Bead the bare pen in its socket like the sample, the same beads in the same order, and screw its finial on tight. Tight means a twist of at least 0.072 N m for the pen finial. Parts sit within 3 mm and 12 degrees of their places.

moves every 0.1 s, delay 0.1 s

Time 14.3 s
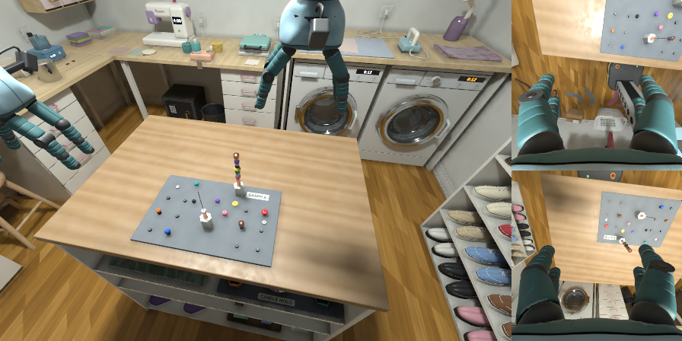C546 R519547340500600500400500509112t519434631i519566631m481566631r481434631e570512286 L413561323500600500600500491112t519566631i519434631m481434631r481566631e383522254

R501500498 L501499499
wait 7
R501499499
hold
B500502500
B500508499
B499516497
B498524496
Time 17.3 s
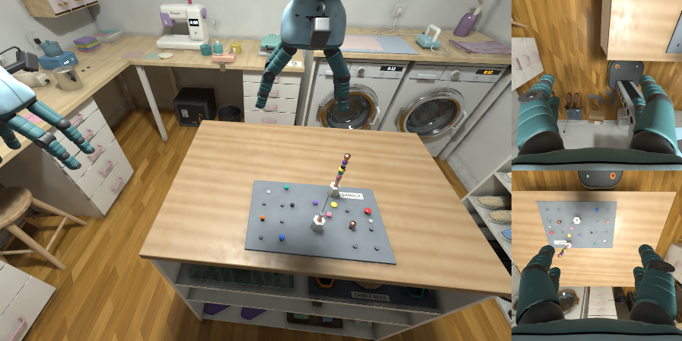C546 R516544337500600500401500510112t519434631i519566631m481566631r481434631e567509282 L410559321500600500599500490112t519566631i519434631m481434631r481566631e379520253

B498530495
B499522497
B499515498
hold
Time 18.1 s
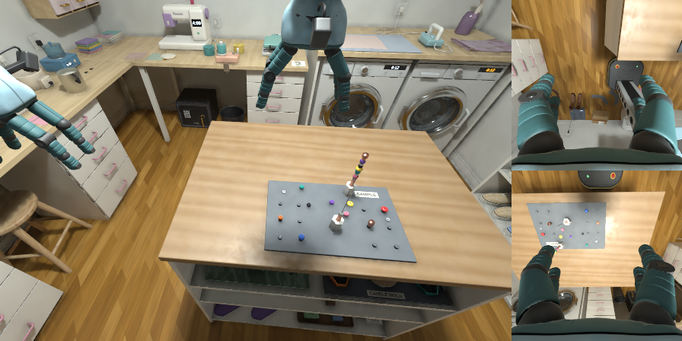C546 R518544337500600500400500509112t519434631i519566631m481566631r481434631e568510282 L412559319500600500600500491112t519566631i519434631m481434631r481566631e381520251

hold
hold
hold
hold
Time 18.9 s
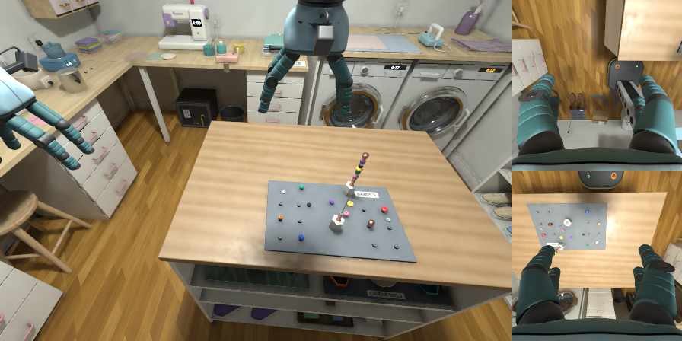C546 R521548334500600500400500509112t519434631i519566631m481566631r481434631e574510281 L412559319500600500600500491112t519566631i519434631m481434631r481566631e381520251

R537535475
R542541472
R545544470
R545545470
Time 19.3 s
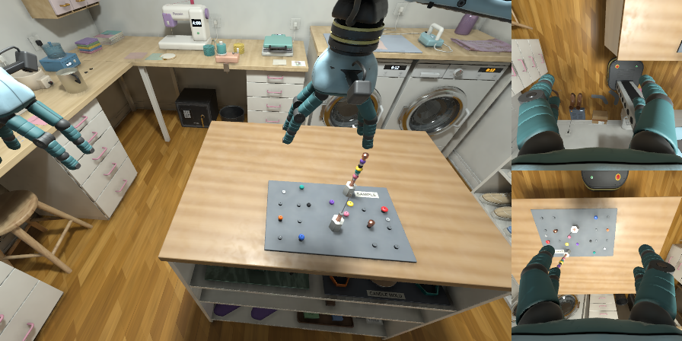C546 R533560326499600501400499509112t519434631i519566631m481566631r481434631e591513275 L412559319500600500600500491112t519566631i519434631m481434631r481566631e381520251

R542542471
R539539473
R533533477
R527527481
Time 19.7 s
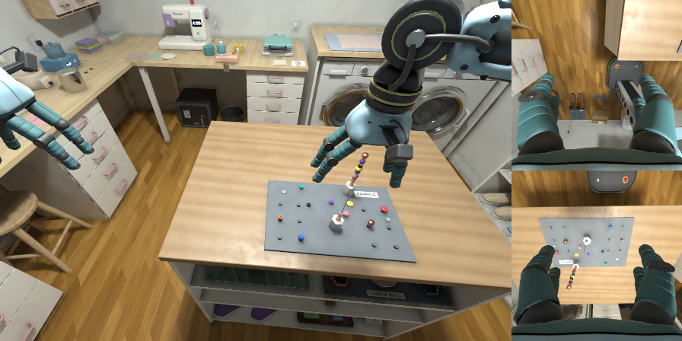C546 R546574318499600500400499509112t519434631i519566631m481566631r481434631e605520268 L412559319500600500600500491112t519566631i519434631m481434631r481566631e381520251

R519519486
R513513490
R508508494
R505504496
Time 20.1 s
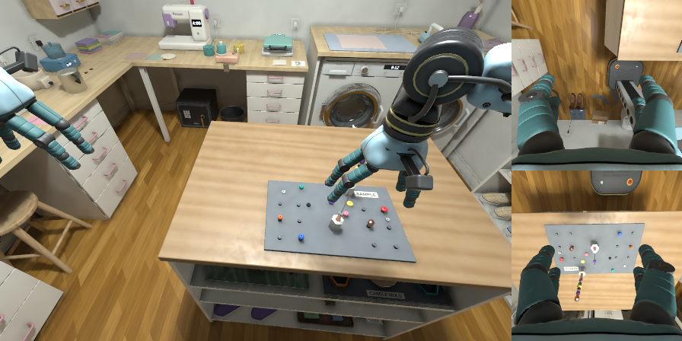C546 R552582314499600500400499509112t519434631i519566631m481566631r481434631e611526264 L412561318500600500600500492112t519566631i519434631m481434631r481566631e382523249

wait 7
R501499498
hold
hold
hold
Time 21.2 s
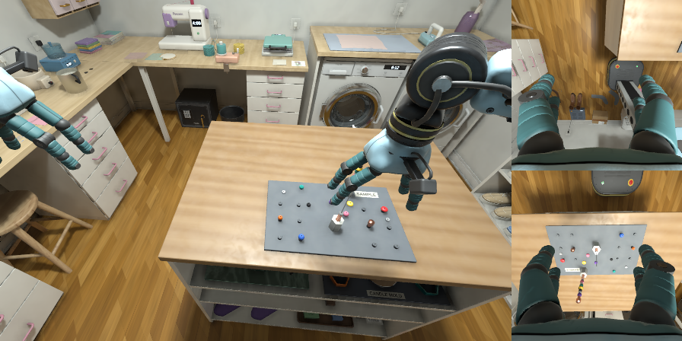C546 R552580314499600500400499509112t519434631i519566631m481566631r481434631e610524264 L412559319500600500600500491112t519566631i519434631m481434631r481566631e381520251

R502502501501500500500t500506500i500494500m500494500r500506500
R503505504502500499500t500512500i500488500m500488500r500512500
R505510509503501499500t500512500
R507513513504501499500t500511500i500489500m500489500r500511500
R509518518505502499500t500511500i500489500m500489500r500511500e500503503
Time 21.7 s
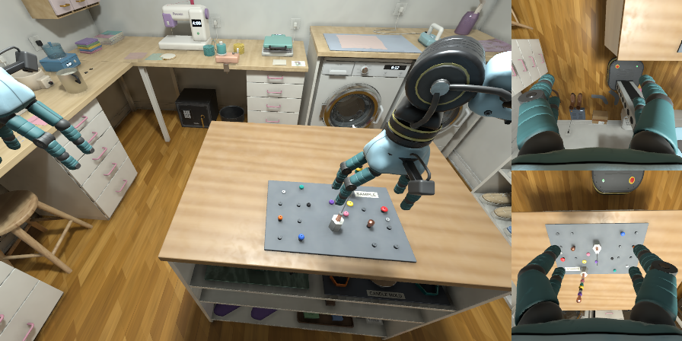C546 R554584315500600502400500509093t519446631i519555631m481555631r481445631e612527264 L412561318500600500600500492112t519566631i519434631m481434631r481566631e382523249

R510521522507502499500t500511495i500489498m500489498r500511498
R511524525508503499500t500511490i500489493m500489493r500511493
R512525526508503499500t500516483i500488487m500488487r500512487
R513527527508504499500t500514485i500484483m500484483r500516483
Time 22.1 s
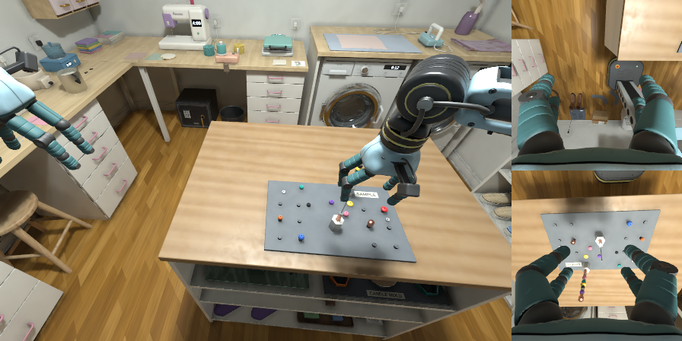C546 R556589323501600509401500512066t519460625i519542628m481542628r481458628e610527266 L412559319500600500600500491112t519566631i519434631m481434631r481566631e381520251

R513527527508503499500t500511488i500487485m500487485r500513485
R513528527508503499500t500509493i500490489m500490489r500510489
R512529526508503499500t500508496i500492493m500492493r500508493
R511531524508503499500t500503498i500492496m500492496r500508496
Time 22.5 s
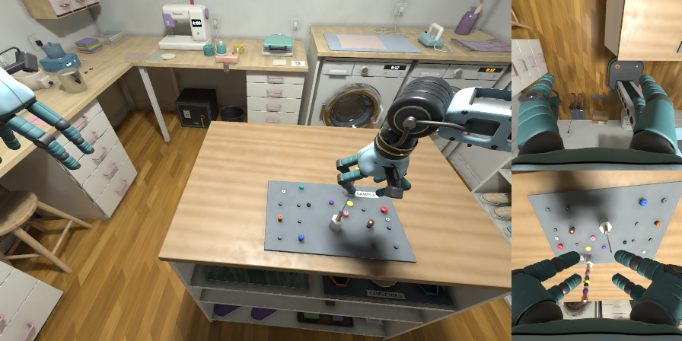C546 R560598333503599516401500516035t519475610i519527612m481527612r481473612e610530269 L412559319500600500600500491112t519566631i519434631m481434631r481566631e381520251

R510533521507503499500t500504499i500497498m500497498r500503498
R509534519507502499500i500496499m500496499r500504499
R507535516506502499500t500502499i500497498m500497498r500503498
R506534512t500505497i500491495m500491495r500509495
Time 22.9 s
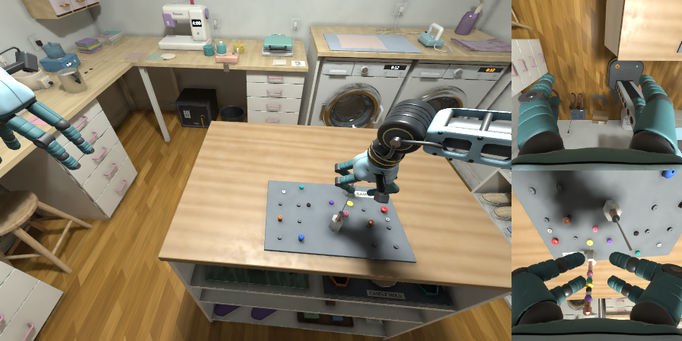C546 R564609340505597523402500519025t519480609i519522609m481522609r481478609e609535272 L412559319500600500600500491112t519566631i519434631m481434631r481566631e381520251

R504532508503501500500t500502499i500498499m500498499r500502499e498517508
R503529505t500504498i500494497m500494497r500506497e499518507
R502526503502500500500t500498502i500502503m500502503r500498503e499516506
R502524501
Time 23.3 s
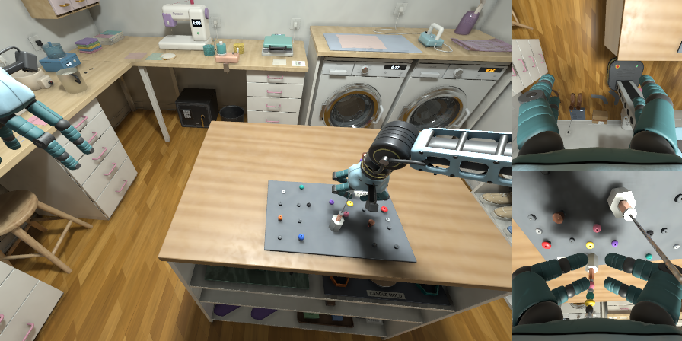C546 R565620344505596526402500520016t519484607i519516606m481516606r481484606e608540274 L412559319500600500600500491112t519566631i519434631m481434631r481566631e381520251

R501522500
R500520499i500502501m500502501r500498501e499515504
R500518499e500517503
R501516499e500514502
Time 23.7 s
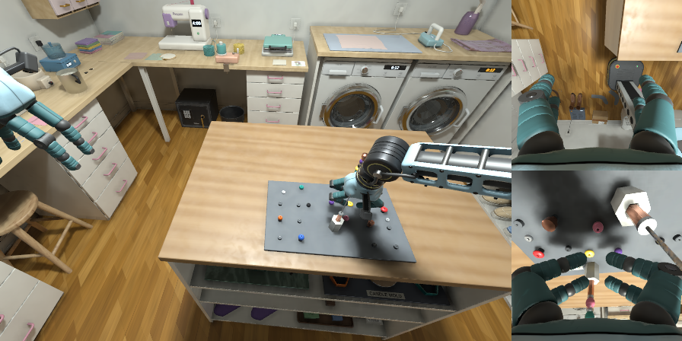C546 R565627344506596527402500520021t519481609i519519609m481519609r481481609e608545276 L411559319500600500600500491112t519566631i519434631m481434631r481566631e381521251

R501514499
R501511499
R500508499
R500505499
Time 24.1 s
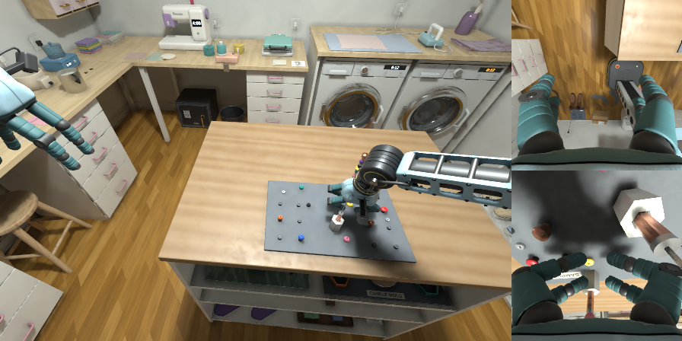C546 R565632344506596527402500520022t519481609i519519609m481519609r481481609e608547276 L412559319500600500600500491112t519566631i519434631m481434631r481566631e381520251

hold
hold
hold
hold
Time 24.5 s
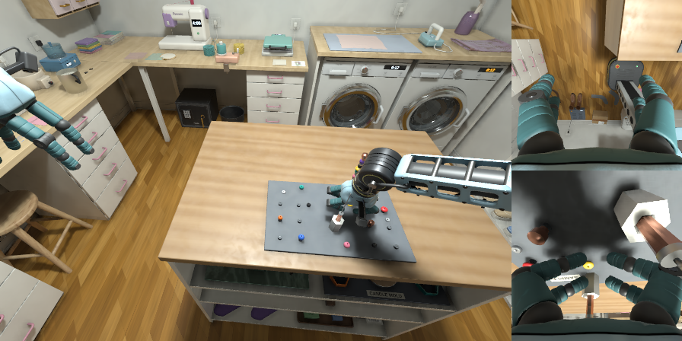C546 R565633344506596527402500520022t519481609i519519609m481519609r481481609e608548277 L412559319500600500600500491112t519566631i519434631m481434631r481566631e381520251

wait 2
R500494499500501500500
R500488499
R500477499
R501467499
R501455499
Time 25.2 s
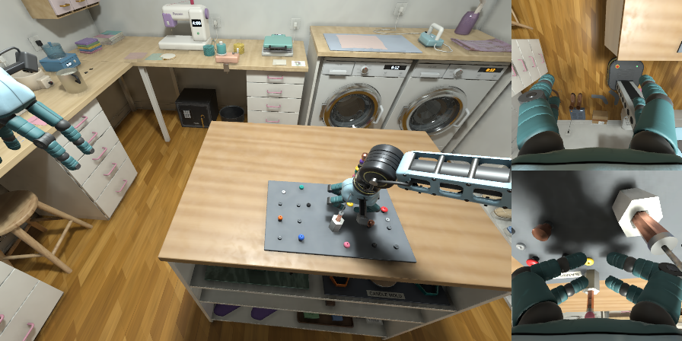C546 R565628344506596527402500521022t519481609i519519609m481519609r481481609e609545275 L412559319500600500600500491112t519566631i519434631m481434631r481566631e381520251

R500447498500498500500
R498442496499490500500e506480488
R496442493499479500500e508479484
R493451487498464500500
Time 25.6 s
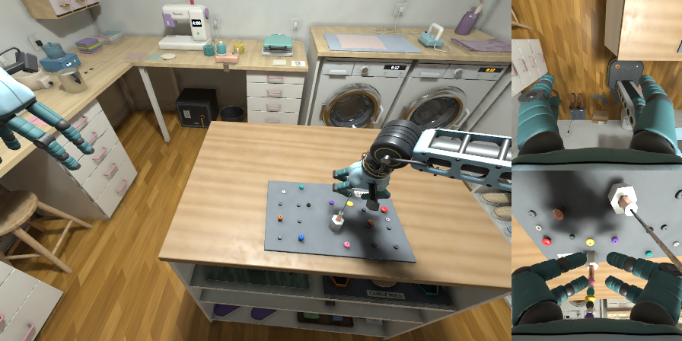C546 R565611344504596527401500515022t519481609i519519609m481519609r481481609e611539271 L412559319500600500600500491112t519566631i519434631m481434631r481566631e381521251

R491463483498451500500
R490476479497442499500
R490486478497439499500
R490493476497438498500
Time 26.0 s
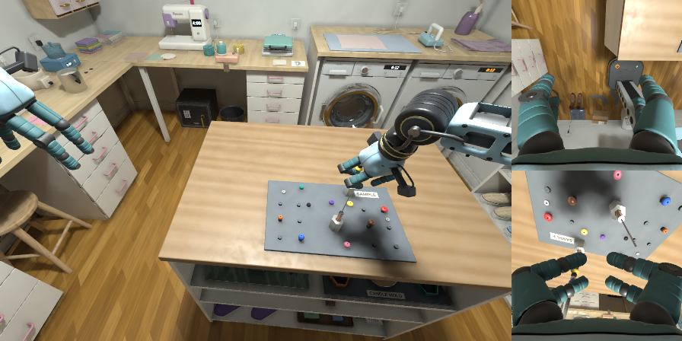C546 R562600339493597525405500470022t519481609i519519609m481519609r481481609e614538266 L412559319500600500600500491112t519566631i519434631m481434631r481566631e381520251

R490497475497438498500
R491500474498438498500e501503499
R492502474499438498500e500503501
R493505473499438497500e499501502
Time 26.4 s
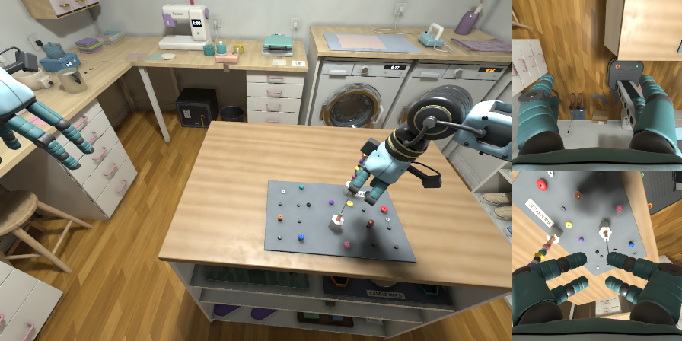C546 R558598330481598510454500411022t519481609i519519609m481519609r481481609e616540264 L412559319500600500600500491112t519566631i519434631m481434631r481566631e381520251

R494507473500438497500
R496510473500438497500
R497512473500438497500
R498517474501438497500
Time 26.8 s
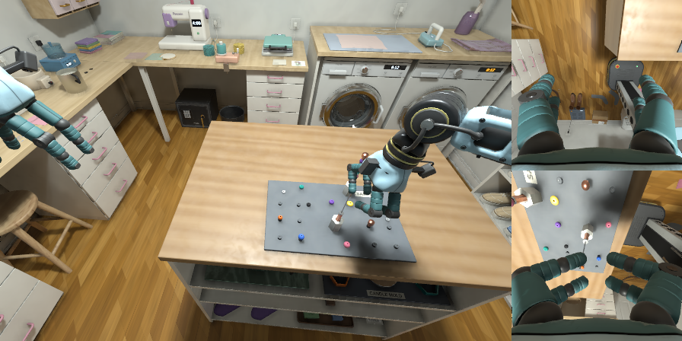C546 R556601321482598496523501403022t519481609i519519609m481519609r481481609e616541265 L412559319500600500600500491112t519566631i519434631m481434631r481566631e381520251

R498524475501439497500
R499536477501444498500e498510506
R500547481501452499500e497511507
R501553487501468500500e497514507
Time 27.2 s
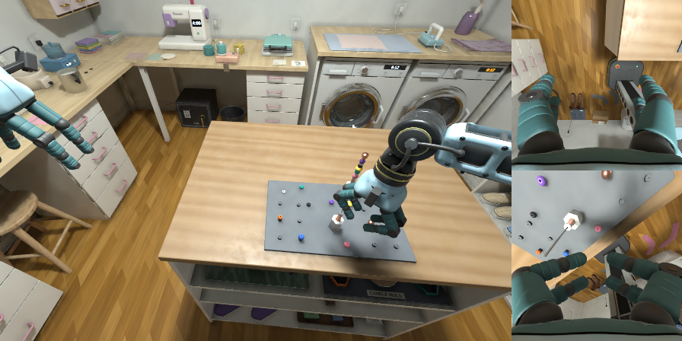C546 R556610313491599488579500439022t519481609i519519609m481519609r481481609e615544267 L412559319500600500600500491112t519566631i519434631m481434631r481566631e381520251

R501553492501483500500
R501546496
R501538498501498500500
R501528499
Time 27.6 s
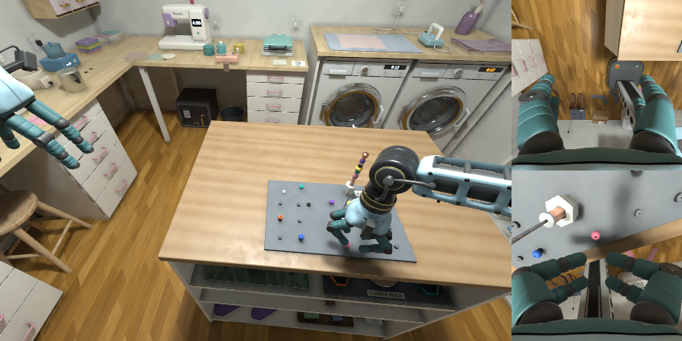C546 R556627311494599487590500457022t519481609i519519609m481519609r481481609e614549270 L412559319500600500600500491112t519566631i519434631m481434631r481566631e381520251

R500519499
R500511499
R500506499
hold
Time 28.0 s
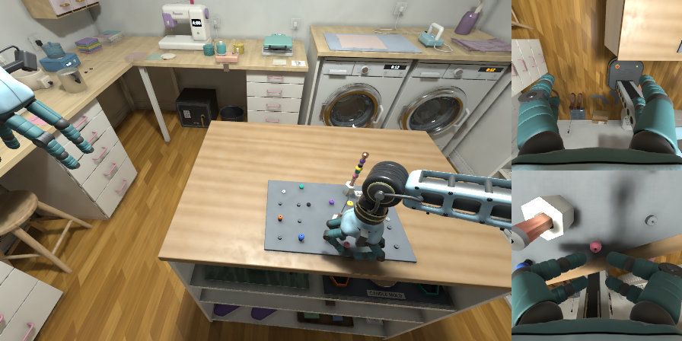C546 R556633311494599487591500458022t519481609i519519609m481519609r481481609e613551270 L412559319500600500600500491112t519566631i519434631m481434631r481566631e381520251

hold
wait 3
R500503500
R500507500
R500511500
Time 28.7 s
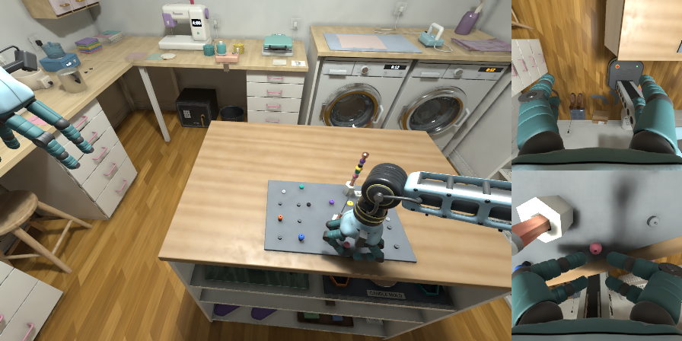C546 R556634311494599488590500457022t519481609i519519609m481519609r481481609e613552271 L412559319500600500600500491112t519566631i519434631m481434631r481566631e381520251

R500511500
R500510499
R500507499
R501504499
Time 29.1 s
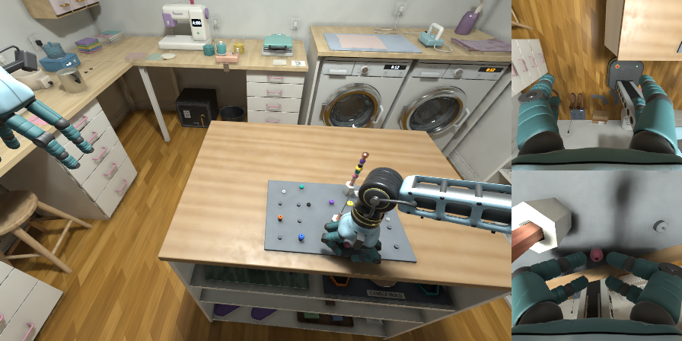C546 R556637311494599487590500457022t519481609i519519609m481519609r481481609e612553272 L412559319500600500600500491112t519566631i519434631m481434631r481566631e381520251

R501502499
hold
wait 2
Rt500505500i500495500m500495500r500505500
hold
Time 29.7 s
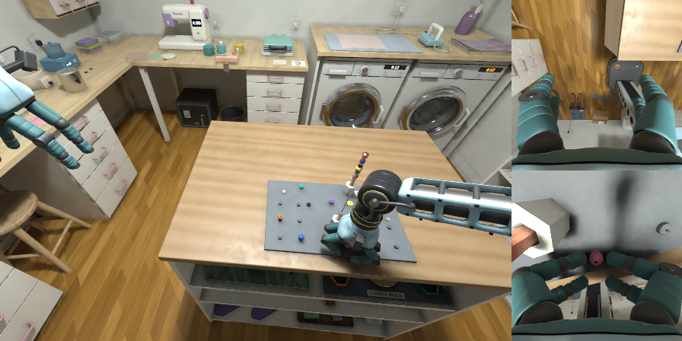C546 R556638311494599488590500457022t519481609i519519609m481519609r481481609e612553272 L412559319500600500600500491112t519566631i519434631m481434631r481566631e381520251

Rt500505500m500495500r500505500
Rt500505500i500495500m500495500r500505500
Rt500499500i500500501m500495500r500505500
Rt500499500i500501500m500495500r500505500
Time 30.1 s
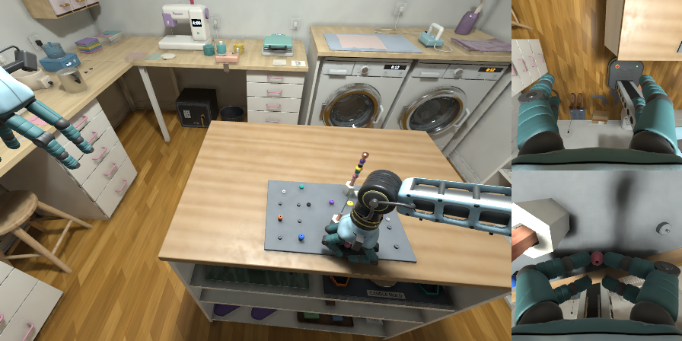C546 R556638311494599488590500457012t519487609i519514609m481513609r481487609e612553272 L412559319500600500600500491112t519566631i519434631m481434631r481566631e381520251

R500501499m500495500r500505500
Rm500495500r500505500
Rm500495500r500505500
Rt500501499i500498499m500499499r500501499
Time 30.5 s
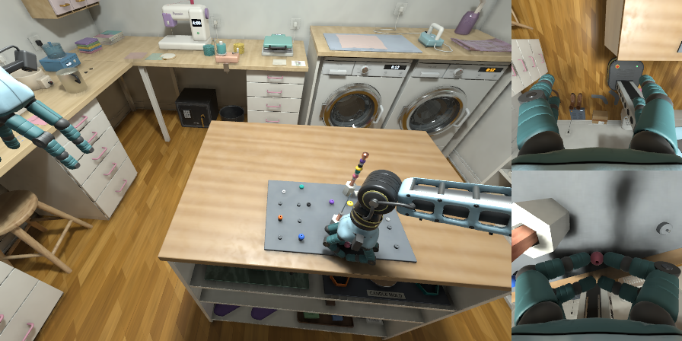C546 R556639311494599488590500457014t519485609i519515609m481507609r481493609e612553272 L412559319500600500600500491112t519566631i519434631m481434631r481566631e381520251

Rt500503499i500496498m500498497r500502497
hold
R500498499i500496498
R501494499m500498498r500502498
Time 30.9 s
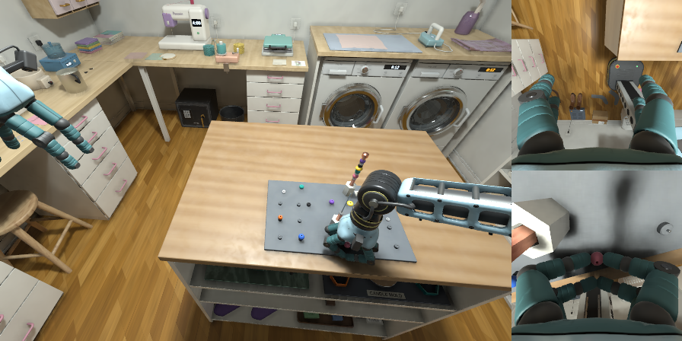C546 R556639311494599488590500457011t519487608i519514608m481507608r481493608e612553272 L412559319500600500600500491112t519566631i519434631m481434631r481566631e381520251

R501488499
R501482499t500502499i500496499
R500476499m500498499r500502499
R500469499
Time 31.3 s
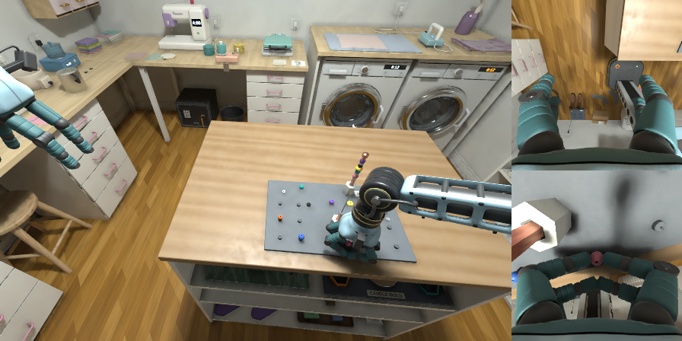C546 R556635311494599488590500457011t519487609i519514608m481506607r481494607e613552270 L412559319500600500600500491112t519566631i519434631m481434631r481566631e381520251

R500461500
R500452500e503481494
R499445503
R497440506
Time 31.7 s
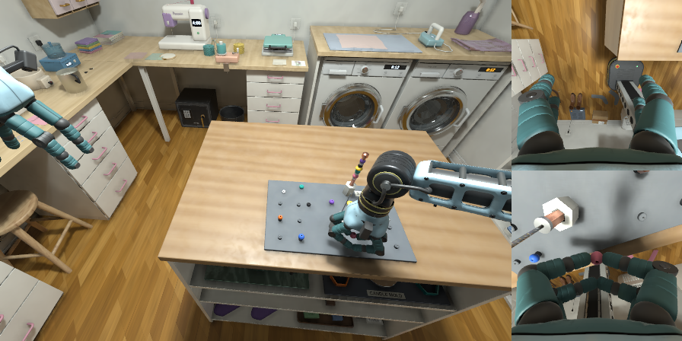C546 R556621312494599488590501457011t519487609i519513609m481506608r481494608e614546268 L412559319500600500600500491112t519566631i519434631m481434631r481566631e381520251

R495442513
R493448520
R491458525
R490468526
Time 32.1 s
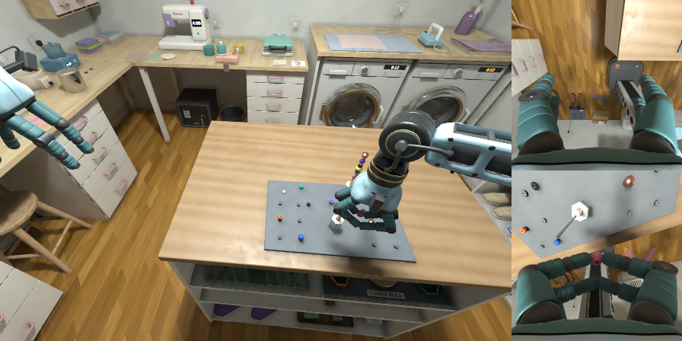C546 R555606316494599488591500458011t519487609i519513609m481506608r481494608e613543271 L412561318500600500600500492112t519566631i519434631m481434631r481566631e382523249

R492480522
R495492516
R497500509
R499504504
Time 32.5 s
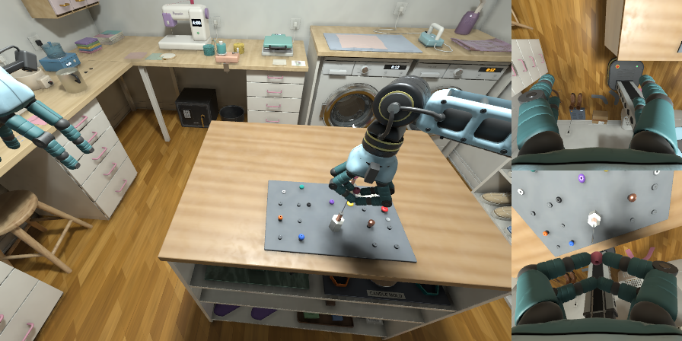C546 R552597324494599487590500457011t519487609i519513609m481506608r481494608e608539275 L412559319500600500600500491112t519566631i519434631m481434631r481566631e381520251

hold
hold
hold
hold
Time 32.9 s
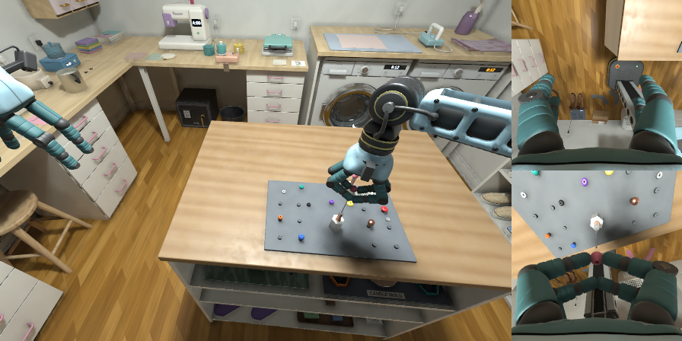C546 R551598325494599488590500457011t519487609i519513609m481506608r481494608e607539275 L412559319500600500600500491112t519566631i519434631m481434631r481566631e381520251

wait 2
R501501499
R501503500
R501505501
R501506501
R501506500
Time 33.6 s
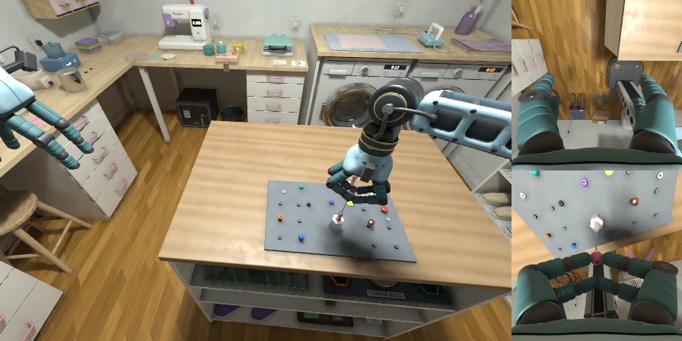C546 R551599325494599488590500457011t519487609i519513609m481506608r481494608e607540276 L412559319500600500600500491112t519566631i519434631m481434631r481566631e381520251

R501506499
R501506499
R500506499
R500505499
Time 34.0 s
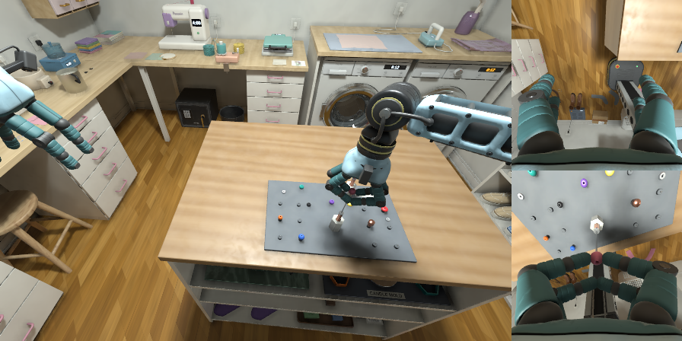C546 R552601325494599488590500457011t519487609i519513609m481506608r481494608e607541276 L412559319500600500600500491112t519566631i519434631m481434631r481566631e381520251

hold
hold
hold
R501500498
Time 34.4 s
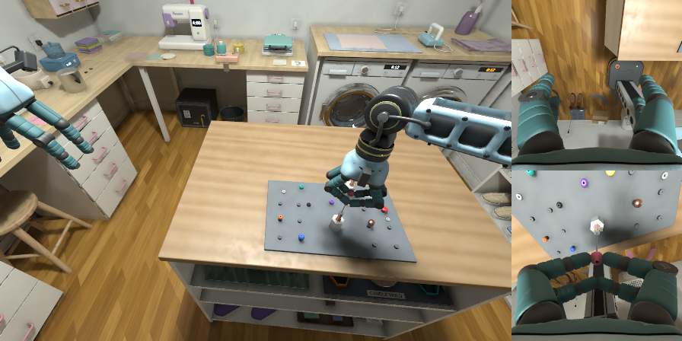C546 R551602325494599488590500457011t519487609i519513609m481506608r481494608e607541276 L412559319500600500600500491112t519566631i519434631m481434631r481566631e381520251

hold
R501501499
R501505499e498498502
R500510499
R500517499
R500523499
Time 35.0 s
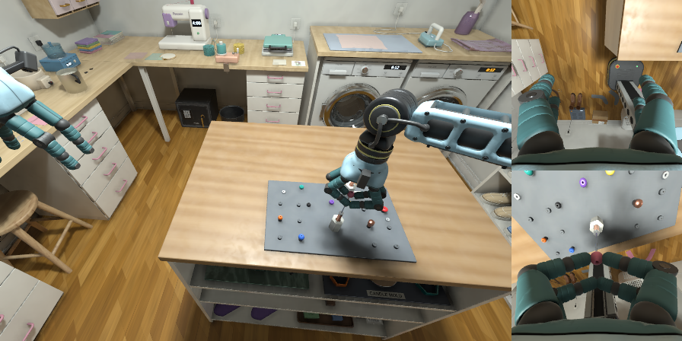C546 R551605325494599488590500457011t519487609i519513609m481506608r481494608e607541276 L412559319500600500600500491112t519566631i519434631m481434631r481566631e381520251

R501526498
R501526498
R501522498
R501517499
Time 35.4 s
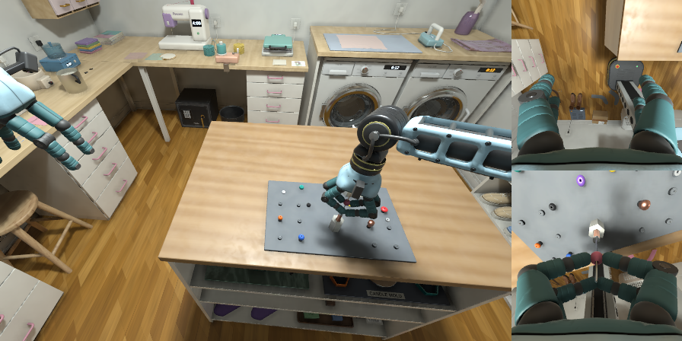C546 R551613325494599487590500457011t519487609i519513609m481506608r481494608e607545277 L412559319500600500600500491112t519566631i519434631m481434631r481566631e381520251

R501511499i500496497m500497499r500503499
R500507499
hold
hold
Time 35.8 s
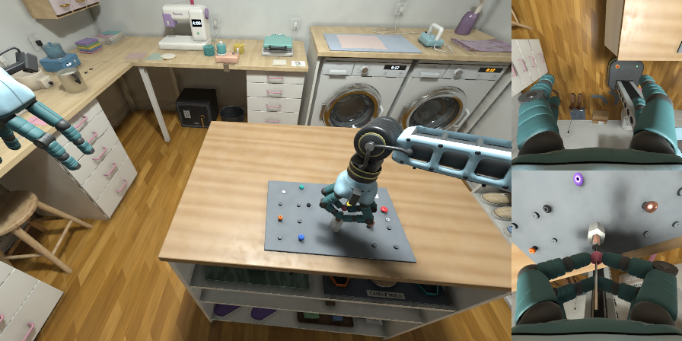C546 R552617325494599488590500457010t519487609i519513609m481506608r481494608e607546277 L412559319500600500600500491112t519566631i519434631m481434631r481566631e381521251

hold
hold
Rt500501500i500498499m500499499r500501499
Rt500500499i500500501m500500499r500500499
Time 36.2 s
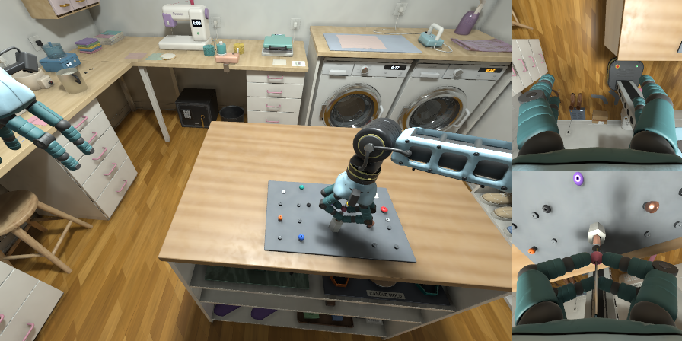C546 R551618325494599488590500457010t519487609i519513608m481506608r481494608e607546277 L412559319500600500600500491112t519566631i519434631m481434631r481566631e381520251

Rt500498500i500502500m500502500r500498500
Rt500496500i500504500m500504500r500496500
Rt500493500i500507499m500511500r500489500
Rt500495500i500505500m500510501r500490501
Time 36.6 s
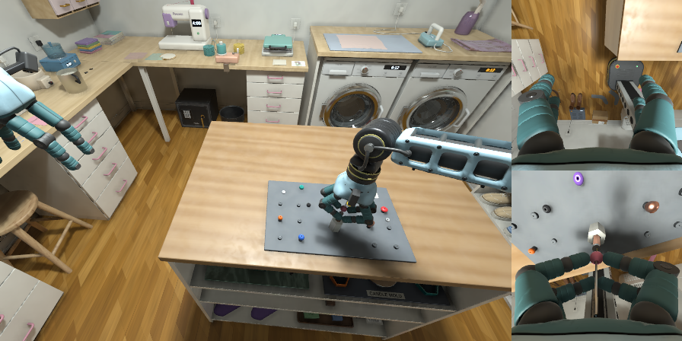C546 R551618325494599488590500457016t519484609i519516609m481509608r481491608e607546277 L412559319500600500600500491112t519566631i519434631m481434631r481566631e381520251

Rt500499500i500502500
hold
Rm500502500r500498500
hold
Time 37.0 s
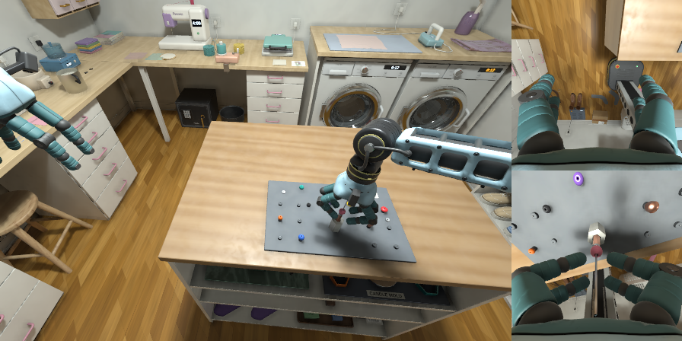C546 R551618325494599488590500457022t519481609i519519609m481519609r481482609e607546277 L412559319500600500600500491112t519566631i519434631m481434631r481566631e381520251

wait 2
R501496499
R501491499
R501482499
R500472499
R499460500500501500500
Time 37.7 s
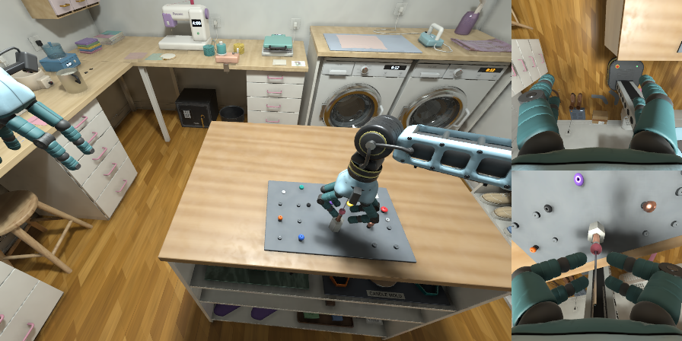C546 R552614325494599488590500457022t519481609i519519609m481519609r481481609e607545277 L412559319500600500600500491112t519566631i519434631m481434631r481566631e381520251

R497450501499502500500
R489455509498509501500
R476471520496519502500e476488519
R466495530494528504500e467496527
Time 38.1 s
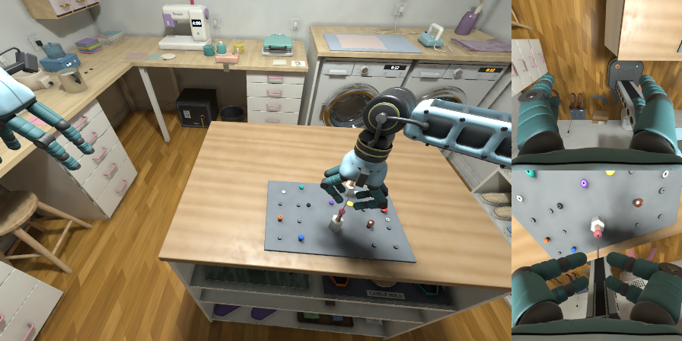C546 R550600327493599487588500452022t519481609i519519609m481519609r481481609e604540278 L412559319500600500600500491112t519566631i519434631m481434631r481566631e381520251

R461518535494532505500e463508531
R460533536494533505500
R461542535495533506500
R462545535497533506500
